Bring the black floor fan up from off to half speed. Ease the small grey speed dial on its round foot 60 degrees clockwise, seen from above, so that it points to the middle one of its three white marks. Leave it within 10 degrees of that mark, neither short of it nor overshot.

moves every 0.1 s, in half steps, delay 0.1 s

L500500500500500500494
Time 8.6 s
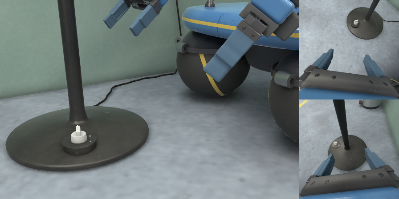C520 R479528455438562452434491574094e579487531 L524533375443580519536503593094e608494425

L490504507493508498500
L473514515482522498487
L453524526469540496500
L434530535458554493482
L423532540452562493500
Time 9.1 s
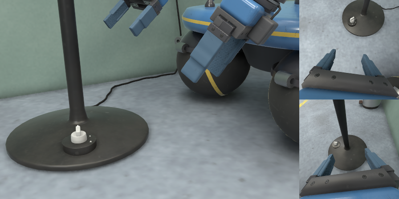C520 R479528455438562452434491574094e579487531 L516537379449585516556518581076e608494422

L418532542449564493493
L417532543449564493500
L415532542451564492494
L415530542451564492500
L415530542451564495494
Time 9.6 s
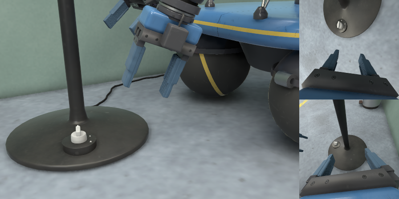C520 R479528455438563452434491574094e579487531 L493547391462593500591537519062e595496411

L417534537451564495500
L418536536449564493500
L424536536449564493500
L428536532449564493500
L441534525456556495500
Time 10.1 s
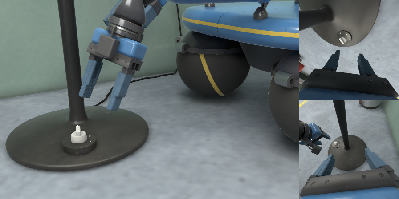C520 R479528455438563452434491574094e579487531 L470557401462590478582522446056e574493411

L459528517465546495500
L474522511475532497500
L484514507484520498500
L491508503492512500500
hold
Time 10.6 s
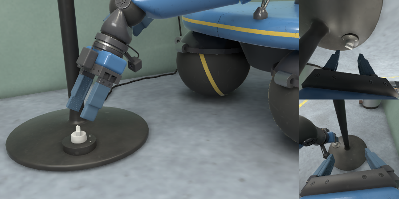C520 R479528455438563452434491574094e579487531 L461563405456584468559501419056e563489415

hold
L499502499
L492514497
L486528494
L486540494
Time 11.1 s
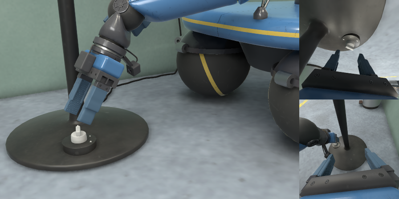C520 R479528455438562452434491574094e579487531 L460566405455584468558500419056e561489415

L490544496
L497534497
L500520500
L501508501501500499500
hold
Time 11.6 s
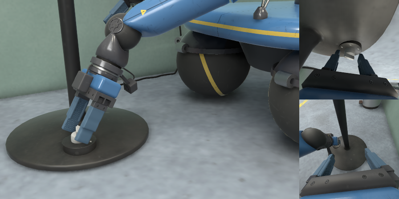C520 R479528455438562452434491574094e579487531 L458575404456584468558500419056e553485416

L500500500
L500500500499500499460
L500500500500500500460
L500500500500500500460
hold
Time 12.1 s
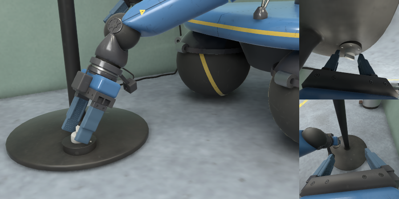C520 R479528455438562452434491574094e579487531 L458575404456584469558500419051e552484416

L500498500500500500460
L500500500500500500469
L500500500500502500500
L499500501500510500500
L499500501500520500500
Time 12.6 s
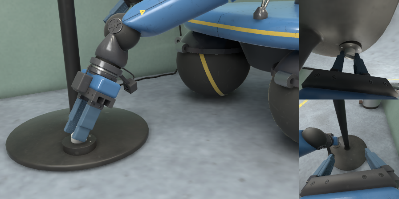C520 R479528455438562452434491574094e579487531 L458575404456584469558500418031e552484416

L499500501500530500500
L499500501500534500500
L499500501500536503500
L499500501500536503500
L499500501500536500500
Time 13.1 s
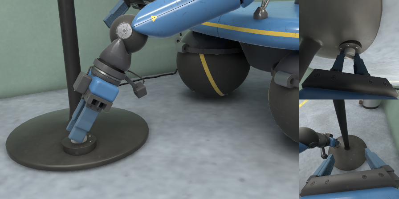C520 R479528455438562452434491574094e579487531 L458575405448584484529500404031e558487412

L500500503500536500500
L501500501501536501500
L501500501501536501500
L501500501500536500500
L501500501500538500500
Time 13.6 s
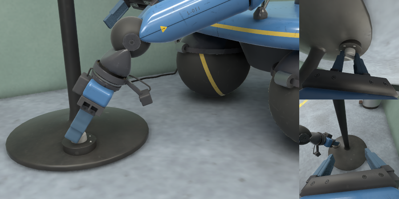C520 R479528455438562452434491574094e579487531 L458575406446584503494500400031e560488409

L501500501500538500500
L500500500500534500500
L501500499500530500500
L501500499501524499500
L500500497501512499500
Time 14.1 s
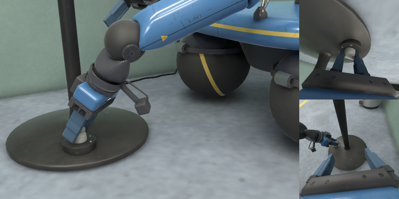C520 R479528455438562452434491574094e579487531 L458575407449584521461500408031e557486405

L500500497
hold
hold
hold
L500500497500500497525
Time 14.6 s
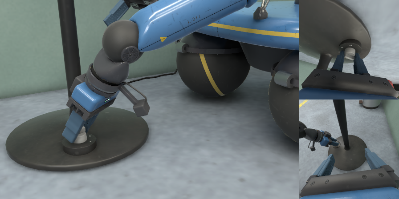C520 R479528455438562452434491574094e579487531 L458575407450584523458500409031e555486404

hold
hold
hold
hold
L500500500
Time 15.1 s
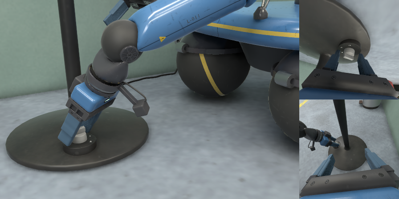C520 R479528455438562452434491574094e579487531 L458575406451584523458500409056e555486404

L500498500500500500500
L501486499
L504470499500500500538
L507448499
L514428498
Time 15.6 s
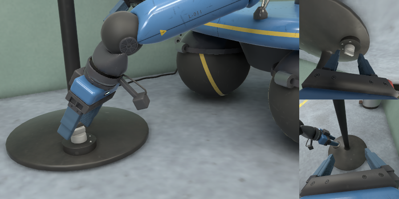C520 R479528455438562452434491574094e579487531 L458570406451584523458500409056e558487405

L524422494
L533424491
L540428490
L544432488
L543444490
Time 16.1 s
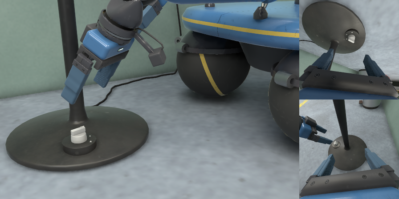C520 R479528455438562452434491574094e579487531 L467549404451584523458500409094e573492406

L538458491
L524476494
L509492497
L500498500
hold
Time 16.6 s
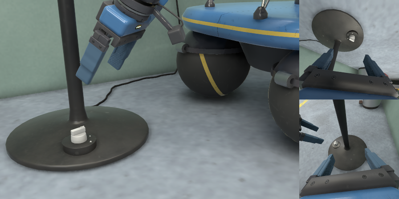C520 R479528455438562452434491574094e579487531 L474541402451584523458500409094e580494407

hold
hold
hold
hold
hold
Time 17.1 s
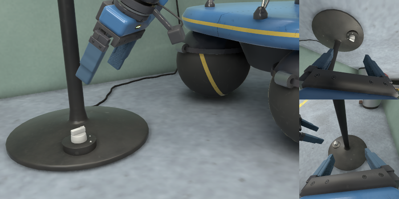C520 R479528455438562452434491574094e579487531 L474541402451584523458500409094e580494407

hold
hold
hold
hold
hold
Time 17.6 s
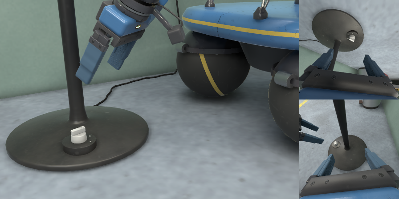C520 R479528455438562452434491574094e579487531 L474541402451584523458500409094e580494407

hold
hold
hold
hold
hold
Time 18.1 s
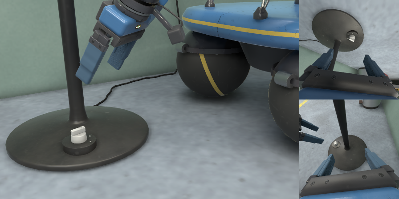C520 R479528455438562452434491574094e579487531 L474541402451584523458500409094e580494407

hold
hold
hold
hold
hold
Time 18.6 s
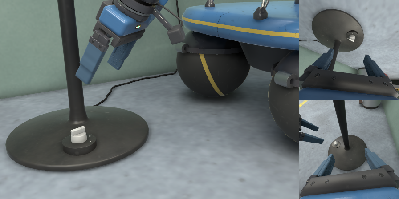C520 R479528455438562452434491574094e579487531 L474541402451584523458500409094e580494407

done
